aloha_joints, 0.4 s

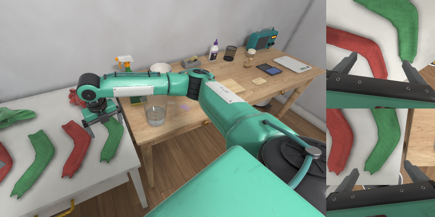R joints 73 27 -77 99 76 -97 69, 573 -81 874, 0 0 -100, 0 -100 0, 110. L joints 62 37 -53 78 64 -103 -34, 690 303 867, 0 0 -100, -91 -42 0, 110. Torso joints 586. Base. Head -35 45. Camera 122 -46 1379, 58 -41 -71, -57 -82 0
[1.081, 0.637, -0.918, 1.367, 1.109, -1.803, -0.592, 1.00, 1.271, 0.480, -1.341, 1.729, 1.319, -1.697, 1.203, 1.00, 0.586, 0.000, 0.000, 0.000, -0.611, 0.785]

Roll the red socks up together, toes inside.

[1.078, 0.646, -0.914, 1.382, 1.112, -1.805, -0.587, 1.00, 1.273, 0.479, -1.340, 1.740, 1.319, -1.701, 1.213, 1.00, 0.586, 0.074, -0.046, 0.000, -0.608, 0.785]
